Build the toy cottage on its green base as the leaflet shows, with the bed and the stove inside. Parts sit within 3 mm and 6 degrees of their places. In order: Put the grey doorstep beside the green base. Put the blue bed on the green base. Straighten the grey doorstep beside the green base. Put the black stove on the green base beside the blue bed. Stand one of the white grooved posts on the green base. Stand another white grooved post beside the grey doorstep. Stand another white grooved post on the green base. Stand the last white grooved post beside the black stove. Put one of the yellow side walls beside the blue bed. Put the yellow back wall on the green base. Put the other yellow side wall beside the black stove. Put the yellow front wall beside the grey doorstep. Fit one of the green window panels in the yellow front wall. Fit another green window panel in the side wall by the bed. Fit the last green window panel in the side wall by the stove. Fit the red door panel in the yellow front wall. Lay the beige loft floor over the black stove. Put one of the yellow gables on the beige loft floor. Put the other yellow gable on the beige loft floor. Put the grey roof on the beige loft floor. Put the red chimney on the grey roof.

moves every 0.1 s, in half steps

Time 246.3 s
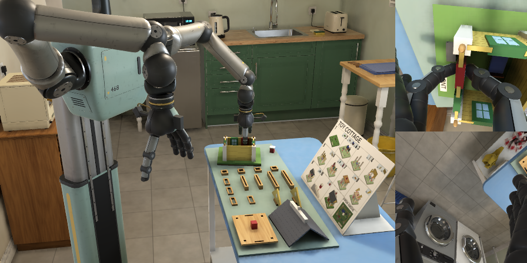C522 R476617489500600501557500582126t500425645i523574647m500574647r477574647e403528482 L550706717500600509489509401007t500513645i523413641m500488646r477421645e501579726

L498498500t500501500
L498496502t500501500m500500499
L498494502t500502500m500499500
L496484499t500505500m500495500r500498499e489504504
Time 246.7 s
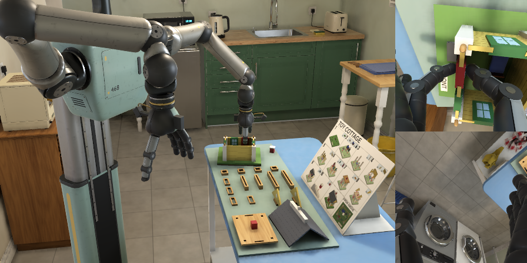C522 R476617489500600501557500582126t500425645i523574647m500574647r477574647e403528482 L550705717500600509489509401010t500515645i523412641m500487646r477421645e501579726

L496472497t500511500i500493495m500490500r500488493
L498464489t500512500i500489492m500488500r500486492
L496460477t500510500i500489492r500486492
L495464443500498500500i500491493r500487491
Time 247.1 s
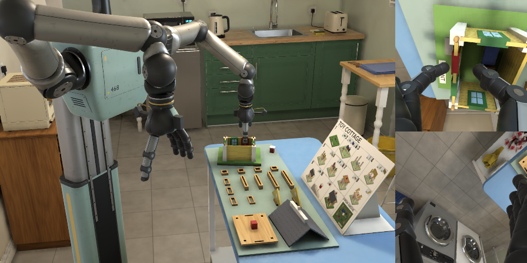C522 R476617489500600500557500582126t500425645i523574647m500574647r477574647e403528482 L549698713501600509490509401033t500526645i523402633m500476646r477406637e496578728

L493472414500496500500r500490492
L493480390500496502500i500497497m500499500
L492484381498494502500i500498498r500496497
L493488379498494500500r500496496
